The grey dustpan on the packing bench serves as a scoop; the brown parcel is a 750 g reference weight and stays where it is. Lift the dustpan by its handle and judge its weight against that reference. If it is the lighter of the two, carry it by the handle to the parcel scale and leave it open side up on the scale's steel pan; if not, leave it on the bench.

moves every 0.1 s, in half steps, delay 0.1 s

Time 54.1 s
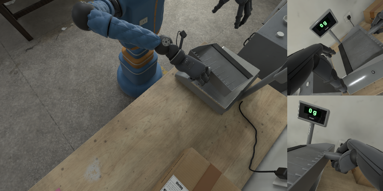C566 R566633328556582494556456429000t517543621i524552623m506551622r487553618e452591366 L585607385500600500432500573096t517513622i529394623m506393625r482393621e589593471

R572530513493482503500e566568472
R548542506493486503500t506517493i499485493m500497499e545582469
R518550497495494504500e524566477
R499546494496498502500e511542486
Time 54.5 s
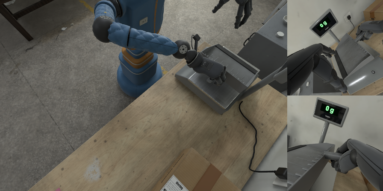C566 R580641331553585497566457439000t517542621i524552623m506551622r487553618e462604361 L585607385500600500432500573096t517513622i529394623m506393625r482393621e589593471

R490544494
R485544493t504518493r500503502
R486546492
R490538494
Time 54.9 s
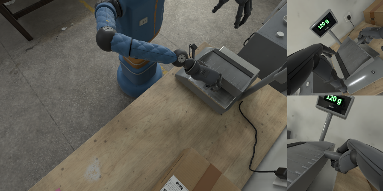C566 R578652328552585496567456440000t517542621i524552623m506550622r487555619e460611358 L585607385500600500432500573096t517513622i529394623m506393625r482393621e589593471

R494520499499500502500
hold
hold
hold
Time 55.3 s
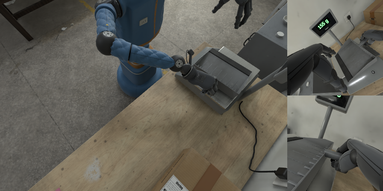C566 R577656327552585496567457439000t517542621i524552623m506550622r487556620e460613358 L585607385500600500432500573096t517513622i529394623m506393625r482393621e589593471

hold
R498498503
hold
R498498503
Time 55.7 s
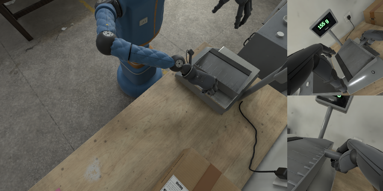C566 R577656327552585496567457439000t517542621i524552623m506550622r487556620e460613358 L585607385500600500432500573096t517513622i529394623m506393625r482393621e589593471

R498498503
hold
Rt503517493r500499500
Rt501508497i499493497m500499499
